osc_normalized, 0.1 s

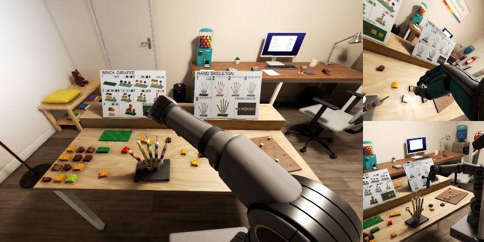R 444 126 1027, 10 6 -99, 75 -66 4, 5, tips 13 31 105, 20 48 105, 5 48 106. Base. Camera 25 152 1415, 78 -6 -62, -7 -100 0

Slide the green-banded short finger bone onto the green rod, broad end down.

[-0.001, 0.139, 0.044, -0.003, 0.002, 0.018, 1.00, 0.000, 0.000, 0.000, 0.000, 0.000, 0.000, 0.000, 0.000, 0.000, 0.000, 0.000, 0.000]
